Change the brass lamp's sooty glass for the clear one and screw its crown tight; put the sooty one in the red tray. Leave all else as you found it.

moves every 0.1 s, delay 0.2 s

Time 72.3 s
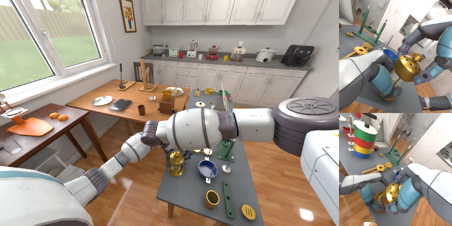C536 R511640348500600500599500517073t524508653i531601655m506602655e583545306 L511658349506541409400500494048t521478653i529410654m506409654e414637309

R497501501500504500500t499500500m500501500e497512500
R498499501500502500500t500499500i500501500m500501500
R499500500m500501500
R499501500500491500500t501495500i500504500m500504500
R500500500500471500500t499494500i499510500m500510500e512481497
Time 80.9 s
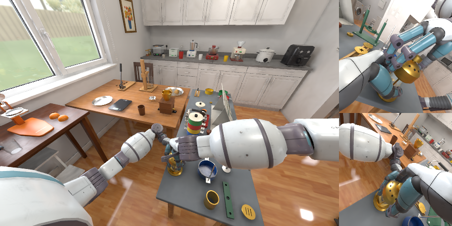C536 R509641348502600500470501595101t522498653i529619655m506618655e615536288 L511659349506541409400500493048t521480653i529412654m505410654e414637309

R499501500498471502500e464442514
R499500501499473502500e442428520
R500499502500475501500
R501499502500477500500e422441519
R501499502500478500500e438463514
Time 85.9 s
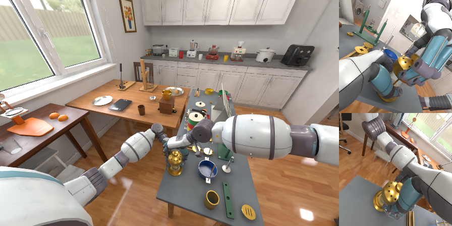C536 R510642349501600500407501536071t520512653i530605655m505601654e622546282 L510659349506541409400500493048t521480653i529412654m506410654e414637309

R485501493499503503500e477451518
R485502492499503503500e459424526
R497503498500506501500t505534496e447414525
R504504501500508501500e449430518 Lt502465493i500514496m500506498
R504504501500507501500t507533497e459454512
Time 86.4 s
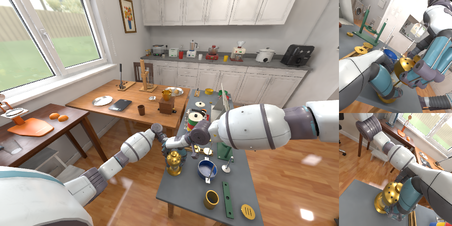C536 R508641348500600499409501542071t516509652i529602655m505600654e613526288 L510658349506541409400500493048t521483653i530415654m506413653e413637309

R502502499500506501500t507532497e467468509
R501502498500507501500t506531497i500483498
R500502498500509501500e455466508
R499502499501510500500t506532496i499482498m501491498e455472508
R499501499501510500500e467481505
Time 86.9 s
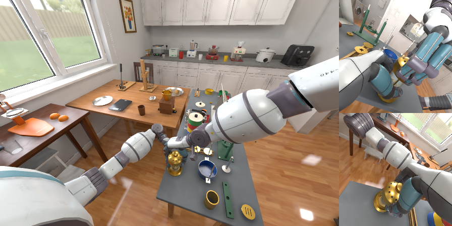C536 R510642349500600499416500554071t516511652i530603655m505601654e592501294 L510659349506541409400499494048t521481653i530414654m506411653e414637309

R500502499501511500500t507533496i499481498e481491503 Li499517496m501509498
R501502500500511500500e488495502
R500502499500511500500e492495501
R500502499501511500500e493496501
R500502499501511500500
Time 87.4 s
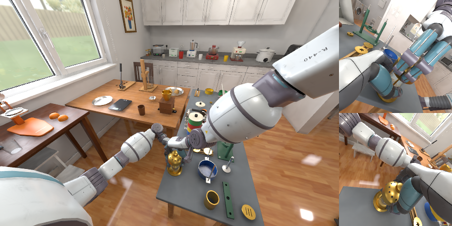C536 R510641348500600499427501568071t517511652i530603654m506601654e578490296 L510658349506541409400499493048t521481653i529413654m506411654e414637309

R500502499500511500500e492499502
R499502499500511500500
R499502499500517500500e486498503
R499502499501528500500e477495504
R499502499501537500500e477497505
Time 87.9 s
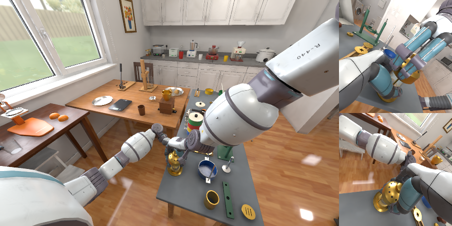C536 R510642348500600499441501581071t517511652i530603654m506601654e573489297 L511659349506541409400500493048t521480653i529413654m506411654e414637309

R499502500501542499500e484505507
R499502500500544499500e500518509
R500503499500546499500e516536512
R501503499501549499500e531553514
R500503499500550499500e535572515 Lt504468493i500518495m500511496
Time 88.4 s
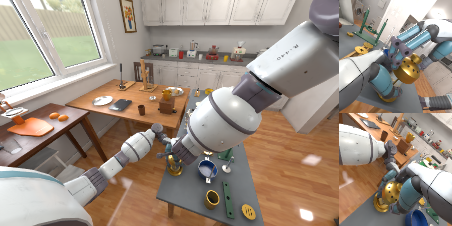C536 R510642349499600500505500600071t517511652i530603654m506601654e567489299 L511659349506541409400500493048t520480653i529412654m506410654e414637309

R500502499500543499500e529571512
R499502499500533499500e519559508
R499502499500518499500
R499502500500507499500e502515502
hold
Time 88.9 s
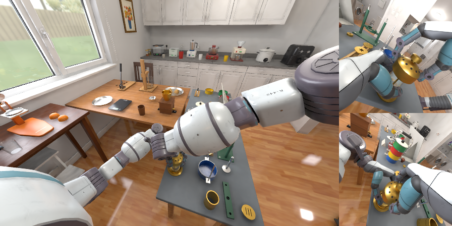C536 R510642348499600500569501572071t516511652i530604654m506601654e581518304 L511659349506541409400500494048t521480653i529413654m506411654e414637309

R500502500
R500502500500503499500e501506501
R499502500500516499500e504532503
R499502500500528500500e507555503
R500502500500523500500e505546502
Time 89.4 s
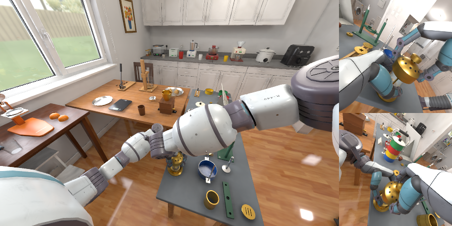C536 R510642348500600500573500569071t516511652i530604655m506601654e582523305 L511659349506541409400500494048t521480653i529412654m506410654e414637309

R500502500500511499500
hold
Rt509532496m500489498
R500502500500502500500
R500502500500510500500e502525499
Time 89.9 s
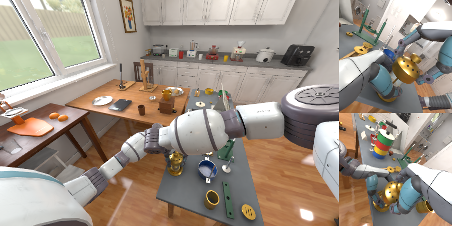C536 R510642348500600500587500548071t515511652i531604655m506602654e584537306 L511658349505541409400500494048t521480653i529412654m506410654e414637309

R500502500500518499500e502543498
R500502500499515499500t510532497
hold
R500502500500503500500
Rt512531497i498482498 Lt505470494i500519495
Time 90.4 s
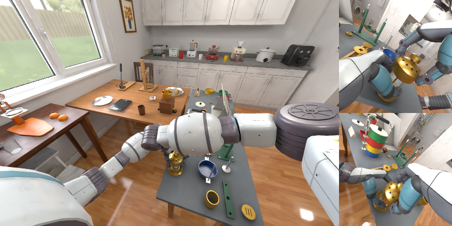C536 R510642348500600500594500534071t513512652i531603655m506602654e585548305 L511659349505541409400500495048t520479653i529412654m506410654e414637309

hold
Rt512532496i498480498
Rt511533496
R500502499500502499500i498479498e499508500
R499502499500507499500t508533496e499520499
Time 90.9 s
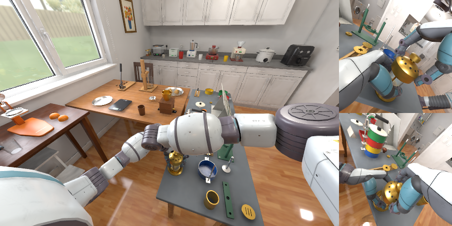C536 R510642348499600500594501533071t517512653i531604654m506602654e585548305 L511659349505541409400500495047t521478653i530413654m506410654e415637309

R500502499500512499500i498478498e497530498
R500502499500510499500
hold
hold
hold
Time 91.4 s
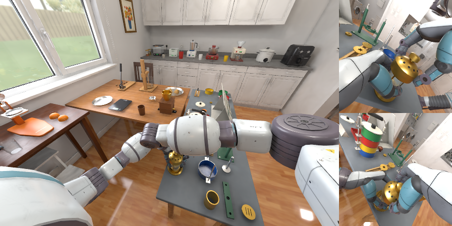C536 R510642348500600501597500524071t517512653i531605655m506602654e585556304 L511659348505541409400500495045t521477653i530414653m507410654e414637309

hold
R500501498499499500500t505525498i498483499m500491499e502508498 Lt503479496i500513497m499510497
R500500498499496499500t501508500i499494500m500497500e504509497 Lt501493499i500504499m500503499
R500501498500496499500t499500500i500499500m500501500 Lt500501500i500499500m500499500
R500501498t498500500i500501500
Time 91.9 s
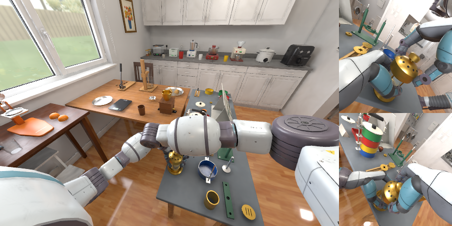C536 R510642349499600500597501526071t520512653i531605655m506602654e586557304 L511659348505541409400500495045t522477653i530414653m506410654e415637309

Rt498500500m500501500 L500500500500499500500t500501500i500499500m500499500
R500499498t499499500i499500500m500501500 Li500499500m500499500
R500494499t499497500i500502500m500503500e503509497 Lt500502500i500497500m500497500
R500486500t500493500i499506500m500507500e505516495 L500500501t500506500i500491501m500492500
R500473500t501492500i499510500m500509500e507512495 L499498507t500509500i500488501m500490500
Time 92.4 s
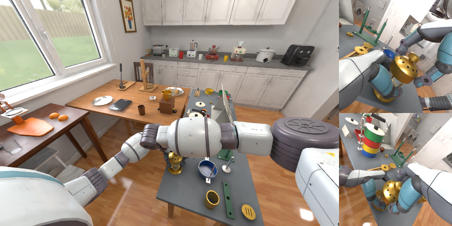C536 R510641348500600501596500528076t519510653i531608655m506604654e586558303 L511659349506541409400500493049t521480653i530412653m506408654e414637309

R501462500t502491500i499512500m500511500e505490500 L498496514t500510500i500486501m500489500
R500455500t502493500i499507500m500509500e504470503 L497492524t500510500i500487500m500489500
R500457500i499501500m500505500e501460505 L497489530t500511500i500488500m499489500
R500467500499500500500i500497500e500467503 L497484534i500491500m499492500
R500479500e500478502 L497481535t500504500
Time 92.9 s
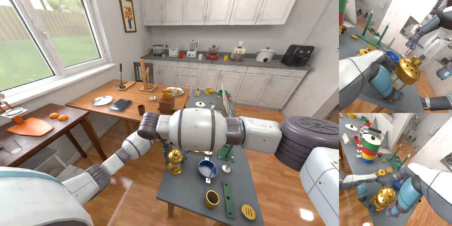C536 R510625348500600501596500528101t521498653i530621655m506618655e589557302 L510656356506541409400500493079t521492653i530393655m506392654e416635312

R500489501i500499500 L498474537m500498500e505475532
L498472536e503473532
L498475529
L499484518
L500492508
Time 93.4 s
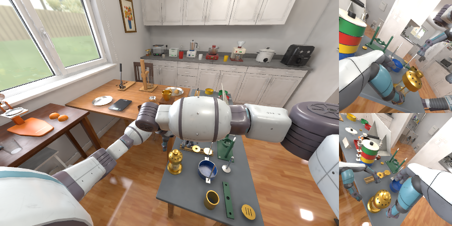C536 R510617348500600500596500528101t521497653i530618655m506618655e589546303 L508644374506541409400500493092t521498653i530386655m506386654e420625327

hold
hold
hold
hold
hold
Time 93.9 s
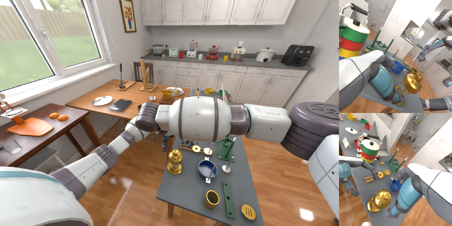C536 R510617348500600500596500528101t521497653i530618655m506618655e589547303 L508641377506541409400500493092t521498653i530386655m506386654e422622330

hold
hold
hold
hold
hold
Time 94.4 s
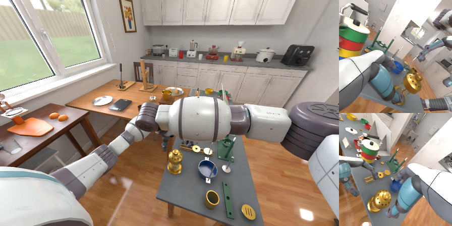C536 R510617348500600500596500528101t521497653i530618655m506618655e589547303 L508641377506541409400500493092t521498653i530386655m506386654e422622330

done
